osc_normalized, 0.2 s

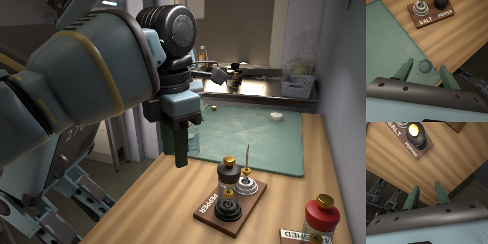R 472 -253 1040, 0 0 -100, 65 -76 0, 39. L 433 103 950, 25 -44 -86, -87 -49 0, 67. Base. Camera 579 -619 1272, -22 89 -41, 98 21 -5

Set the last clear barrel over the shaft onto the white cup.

[0.000, 0.000, 0.000, 0.000, 0.000, 0.000, 0.28, -0.018, 0.018, -0.030, -0.002, -0.001, -0.018, -0.22, 0.000, 0.000, 0.000]
